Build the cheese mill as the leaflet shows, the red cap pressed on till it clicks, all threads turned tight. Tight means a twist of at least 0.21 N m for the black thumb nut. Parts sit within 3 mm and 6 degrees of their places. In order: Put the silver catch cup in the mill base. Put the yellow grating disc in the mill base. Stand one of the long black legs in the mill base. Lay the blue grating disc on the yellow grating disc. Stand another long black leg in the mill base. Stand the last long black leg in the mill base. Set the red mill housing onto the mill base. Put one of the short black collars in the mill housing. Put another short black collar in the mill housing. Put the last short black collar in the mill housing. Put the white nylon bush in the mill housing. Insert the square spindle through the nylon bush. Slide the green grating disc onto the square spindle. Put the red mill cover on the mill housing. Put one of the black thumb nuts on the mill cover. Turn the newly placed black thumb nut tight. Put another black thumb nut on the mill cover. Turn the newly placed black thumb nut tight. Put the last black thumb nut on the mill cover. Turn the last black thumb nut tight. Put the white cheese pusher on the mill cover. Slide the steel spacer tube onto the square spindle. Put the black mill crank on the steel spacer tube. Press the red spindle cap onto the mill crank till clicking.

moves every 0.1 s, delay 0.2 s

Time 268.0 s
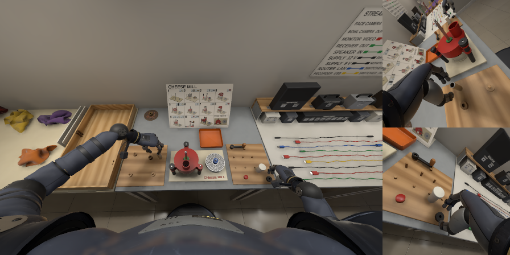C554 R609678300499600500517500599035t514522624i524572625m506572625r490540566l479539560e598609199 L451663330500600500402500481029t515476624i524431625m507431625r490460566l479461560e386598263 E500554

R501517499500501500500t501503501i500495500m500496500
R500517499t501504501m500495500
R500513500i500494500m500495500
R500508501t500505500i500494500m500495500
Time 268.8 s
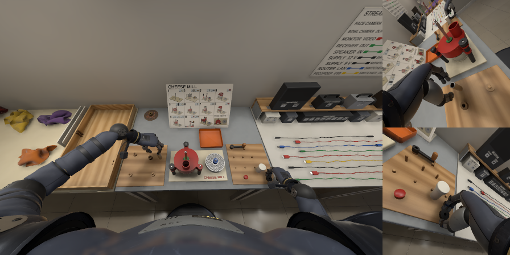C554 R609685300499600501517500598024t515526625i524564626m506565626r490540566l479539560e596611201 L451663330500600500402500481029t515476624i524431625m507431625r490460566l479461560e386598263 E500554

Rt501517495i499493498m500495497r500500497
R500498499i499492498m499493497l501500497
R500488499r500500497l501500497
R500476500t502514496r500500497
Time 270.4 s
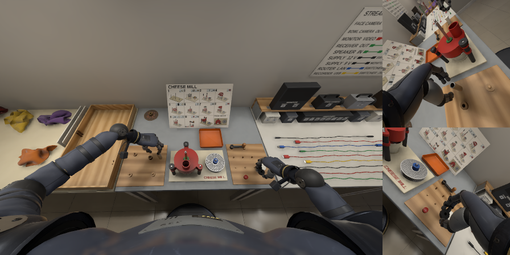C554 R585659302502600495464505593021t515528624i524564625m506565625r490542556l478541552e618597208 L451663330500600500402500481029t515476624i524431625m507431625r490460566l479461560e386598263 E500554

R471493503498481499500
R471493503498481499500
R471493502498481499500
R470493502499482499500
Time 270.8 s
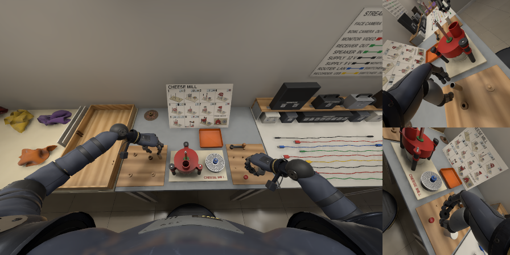C554 R572656303506600493439509578021t515528624i524564625m506565625r490543556l478542551e622597220 L451663330500600500402500481029t515476624i524431625m507431625r490460566l479461560e386598263 E500554

R470493502499482499500
R470493502499481499500
R470494503499481499500
R470494503499481499500e486517528
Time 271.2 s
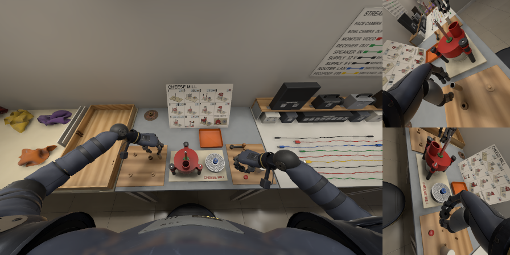C554 R559653303510599493419512558021t515528624i524564625m506565625r490543556l478542551e621601233 L451663330500600500402500481029t515476624i524431625m507431625r490460566l479461560e386598263 E500554

R470494502499481498500
R470495502499482498500
R471495502499482498500
R471495502499481498500
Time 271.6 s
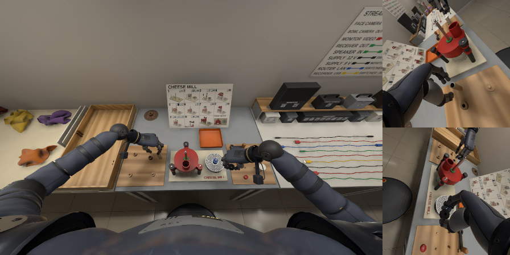C554 R546651304515599495407515532021t515528624i524564625m506565625r490543556l478542551e614608245 L451663330500600500402500481029t515476624i524431625m507431625r490460566l479461560e386598263 E500554

R470496502500481498500
R470496502500481499500
R471497501500482499500
R471497501500482498500
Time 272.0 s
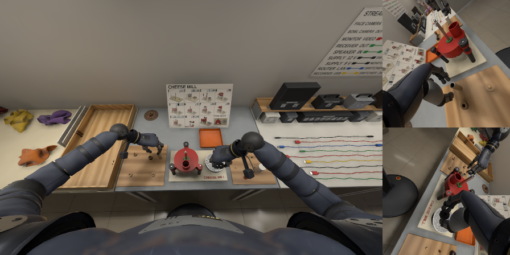C554 R533649305519598500402519505021t515528624i524564625m506565625r490543556l478542551e605612259 L451663330500600500402500481029t515476624i524431625m507431625r490460566l479461560e386598263 E500554

R470498501500481498500
R471500502501481498500
R474502502501483498500
R477503501500486499500
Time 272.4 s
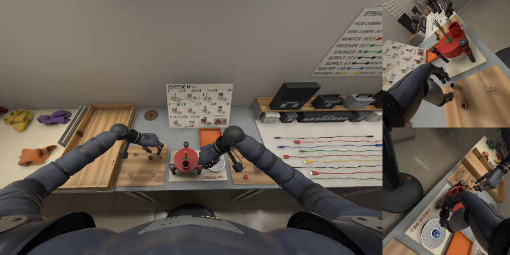C554 R519648306521597507406522473021t515528624i524564625m506565625r490543556l478542551e594614271 L451663330500600500402500481029t515476624i524431625m507431625r490460566l479461560e386598263 E500554

R485507500500491499500
R492509500501495500500i498491497
R497507500
hold
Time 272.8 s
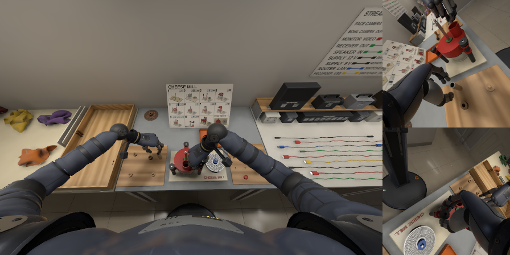C554 R512651307522597510412524460021t515528624i524564625m506565625r490543556l478542551e587615276 L451663330500600500402500481029t515476624i524431625m507431625r490460566l479461560e386598263 E500554

hold
hold
R500501500498500499500
R500503500
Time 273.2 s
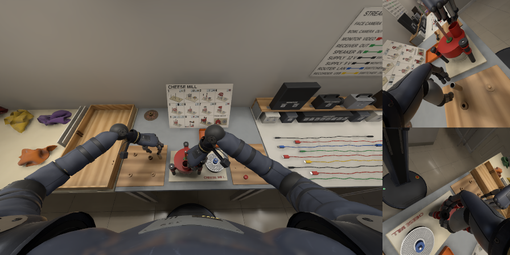C554 R511652307521597511412524459021t515528624i524563625m506565625r490543556l478542551e587615276 L451663330500600500402500481029t515476624i524431625m507431625r490460566l479461560e386598263 E500554

R499504500498500499500
R499505499497500498500
R501504501
R503502503499500500500
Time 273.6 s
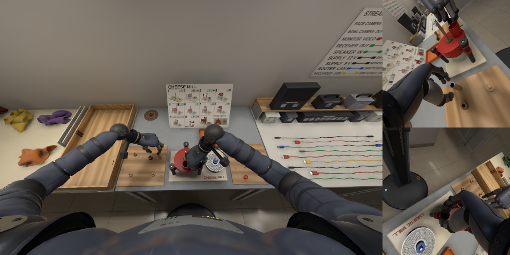C554 R511653307523597508412524458021t515527624i524563625m506564625r490543556l478542551e585615277 L451663330500600500402500481029t515476624i524431625m507431625r490460566l479461560e385598264 E500554

R504502504497501506500e505502493
R504502503495501511500
R505502502494500513500
R505502502494500513500
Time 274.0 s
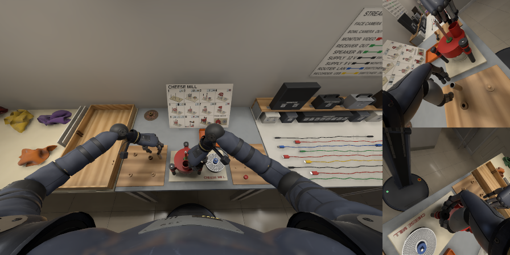C554 R513654307517598504411517458021t515528624i524563625m506564625r490543556l478542551e588616274 L451663330500600500402500481029t515476624i524431625m507431625r490460566l479461560e386598263 E500554

R503502501496500509500
R501502500t501514497i499492498m501493498
hold
hold
